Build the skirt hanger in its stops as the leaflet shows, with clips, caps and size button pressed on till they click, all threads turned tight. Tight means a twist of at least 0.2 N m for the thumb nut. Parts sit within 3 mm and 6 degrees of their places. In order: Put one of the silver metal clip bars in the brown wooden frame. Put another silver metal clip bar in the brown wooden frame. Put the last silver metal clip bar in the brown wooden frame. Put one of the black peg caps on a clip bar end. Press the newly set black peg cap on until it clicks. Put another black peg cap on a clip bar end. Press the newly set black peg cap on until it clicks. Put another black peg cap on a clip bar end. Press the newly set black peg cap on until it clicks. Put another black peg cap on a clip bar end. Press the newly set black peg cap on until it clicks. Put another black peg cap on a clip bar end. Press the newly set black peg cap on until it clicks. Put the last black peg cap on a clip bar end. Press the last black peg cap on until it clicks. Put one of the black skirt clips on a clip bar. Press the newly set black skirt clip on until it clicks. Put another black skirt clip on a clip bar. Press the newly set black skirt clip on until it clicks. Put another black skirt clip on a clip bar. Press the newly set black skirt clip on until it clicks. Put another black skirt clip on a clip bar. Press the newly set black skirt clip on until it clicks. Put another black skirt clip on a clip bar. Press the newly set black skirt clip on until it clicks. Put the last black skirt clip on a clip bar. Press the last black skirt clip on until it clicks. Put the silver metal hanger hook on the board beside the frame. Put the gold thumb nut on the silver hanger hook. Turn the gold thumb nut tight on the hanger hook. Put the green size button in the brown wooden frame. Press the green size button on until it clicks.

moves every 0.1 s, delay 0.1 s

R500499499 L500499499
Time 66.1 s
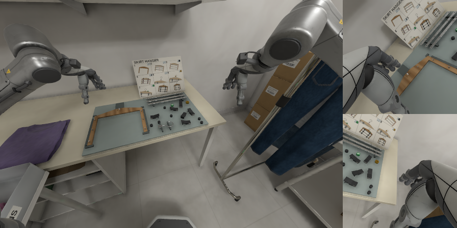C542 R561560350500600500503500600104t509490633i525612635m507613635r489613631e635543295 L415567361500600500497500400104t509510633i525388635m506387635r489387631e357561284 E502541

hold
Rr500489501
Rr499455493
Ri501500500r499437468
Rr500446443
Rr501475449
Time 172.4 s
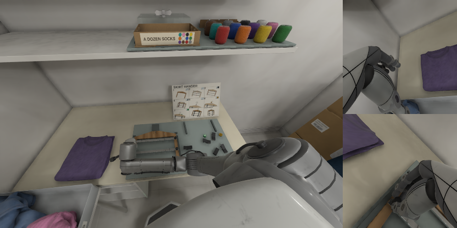C546 R436680338500600500465500594010t516537634i526562635m507564635r489547560e532638302 L349590273500600500548500412104t509510633i525388635m506387635r489387631e360573168 E471546

Rt501513496
Rt501513496
Rt501513496
Rt501513496
Rt500507498i499497499m500497499
Rt500501500i500499500m500499500
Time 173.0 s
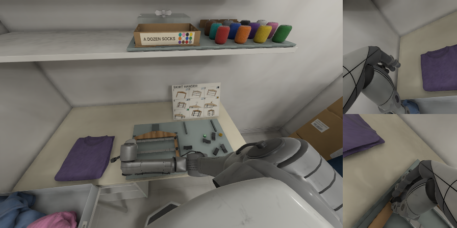C546 R436681338500600500465500594010t516537634i526562635m507564635r489547560e533639302 L349590273500600500548500412104t509510633i525388635m506387635r489387631e360573168 E471546

Rt500499500i500501500m500501500
hold
Rt500499500i500501500m500501500
Rt500499500i500501500m500501500
Rt499495500i500506500m500505500
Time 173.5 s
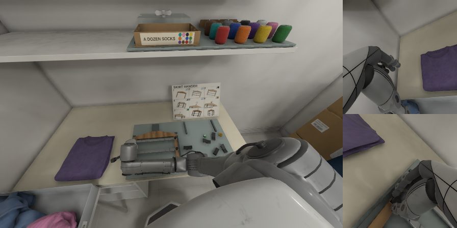C546 R436681338500600500465500594013t516535634i526563635m507565635r489547560e533639302 L349590273500600500548500412104t509510633i525388635m506387635r489387631e360573168 E471546

Rt499494500i500509500m500508500r500498505
Rt499496500m500506500
Ri500503500m500502500r500499506
Rr500499506
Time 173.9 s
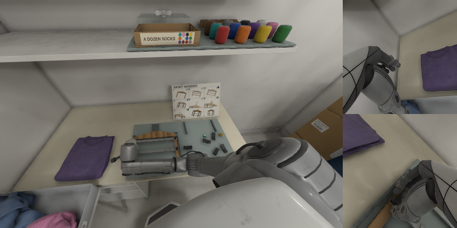C546 R436682338500600500465500594026t515530634i526571635m507572635r489545564e533639302 L349590273500600500548500412104t509510633i525388635m506387635r489387631e360573168 E471546

hold
R501494499r500498504
R501486499r500499502
R505485496
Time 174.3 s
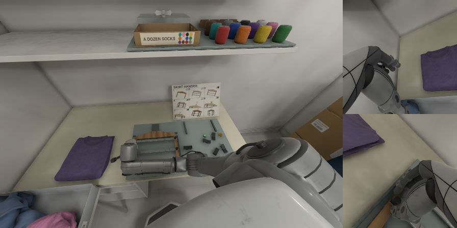C546 R436681338500600500465500594026t515530634i526572635m507572635r489544570e533639302 L349590273500600500548500412104t509510633i525388635m506387635r489387631e360573168 E471546

R513491489
R516501487e513504495
R511511491e510502497
R506517496
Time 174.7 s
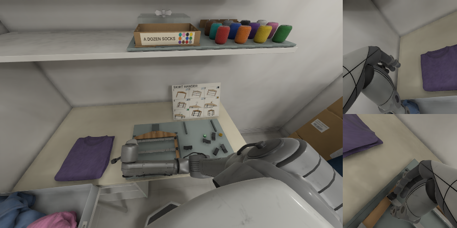C546 R440677334500600500465500594026t515530634i526572635m507572635r489543571e536640300 L349590273500600500548500412104t509510633i525388635m506387635r489387631e360573168 E471546

R505518498
R505519497i500501501
R505519497
Ri500501502
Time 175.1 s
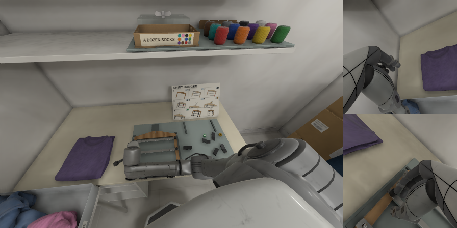C546 R440680335497600503465497594026t515530634i526571634m507572635r489543571e538641300 L349591274500600500548500412104t509510633i525388635m506387635r489387631e360573169 E471546

Ri500501503
hold
R504511499i500502503
R501498500i500503503
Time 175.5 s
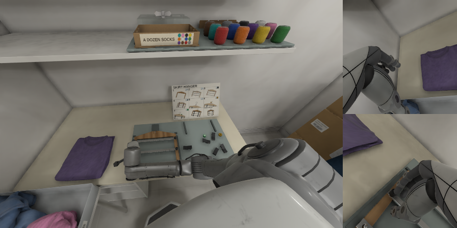C546 R440680335497600503465496593025t515530634i525570634m507572635r489543571e538641300 L349591274500600500548500412104t509510633i525388635m506387635r489387631e360573170 E471546

R506490501
R518488501
R534490499i500499499e528501502
R547495498e541502500
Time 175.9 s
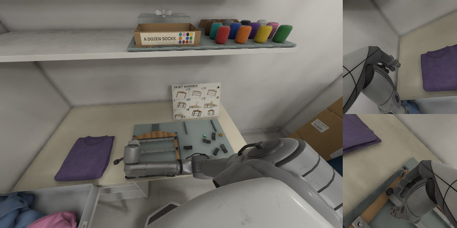C546 R444676334500600500465499594027t515530634i525573637m507572635r489543571e541641299 L349591273500600500548500412104t509510633i525388635m506387635r489387631e361573168 E471546

R553498498500499500500i500499498e549501497
R555500498e552499495
R555501498500498500500e554495494
R556501498e555492493
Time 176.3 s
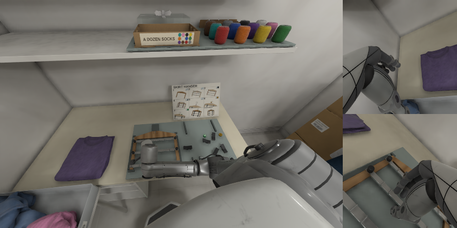C546 R464675333499600501464499593026t515530634i525572635m507572635r489543571e561641299 L349590273500600500548500412104t509510633i525388635m506387635r489387631e360573168 E471546

R557500498500499499500e555488492
R557500498500499499500e555485490
R556500498e555480489
R556500498500499500500e555476489
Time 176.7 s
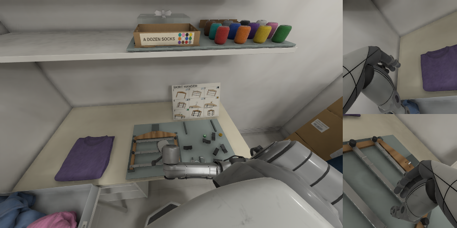C546 R489675333500600501462499592026t515530634i525572635m507572635r489543571e586636294 L349590273500600500548500412104t509510633i525388635m506387635r489387631e360573168 E471546

R556500498500498500500
R556500498
R556500498500499500500
R556500498500499500500e549457487
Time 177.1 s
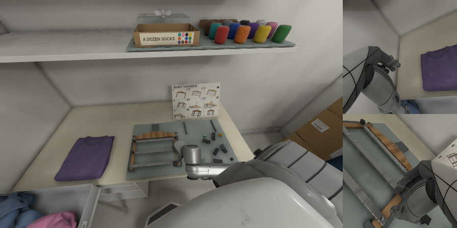C546 R513675332500600501460499592026t515530634i525572635m507572635r489543571e610624288 L349590273500600500548500412104t509510633i525388635m506387635r489387631e360573168 E471546

R557500498500499500500
R556500498500499500500
R556500497500499499500
R556500497500499499500e531450485
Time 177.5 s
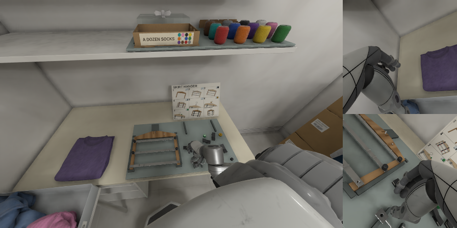C546 R536675331499600500458499591026t515530634i525572635m507572635r489543571e630604282 L349590273500600500548500412104t509510633i525388635m506387635r489387631e359573168 E471546

R556500498500499500500e527450485
R556500498500499500500
R556501498500499500500
R556500497501499500500
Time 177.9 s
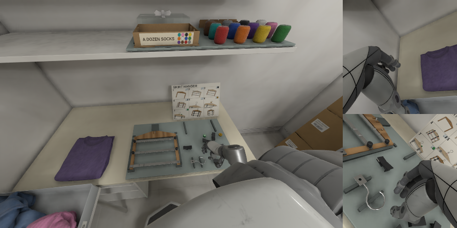C546 R561675330500600500456500590026t515530634i525572635m507572635r489543571e642582274 L349590273500600500548500412104t509510633i525388635m506387635r489387631e359573169 E471546

R556500497501499500500
R556500497500499499500
R552501498500499499500
R545502498500499500500
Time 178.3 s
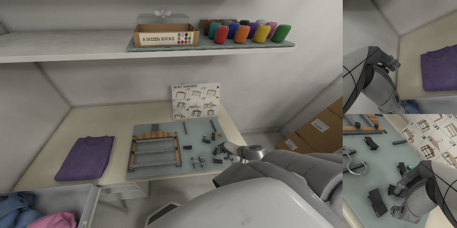C546 R585675330500600500454500589026t515530634i525572635m507572635r489543571e646569262 L349590273500600500548500412104t509510633i525388635m506387635r489387631e359573169 E471546

R535504498500499500500
R522508499
R512508500
hold
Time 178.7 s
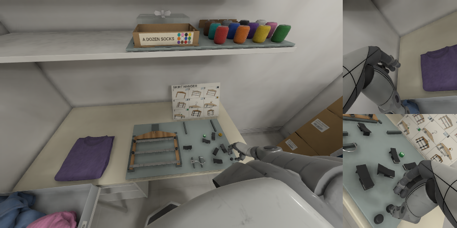C546 R600677329499600500453500588026t515530634i525572635m507572635r489543571e646568254 L349590274500600500548500412104t509510633i525388635m506387635r489387631e359573169 E471546

R501501499
hold
hold
hold
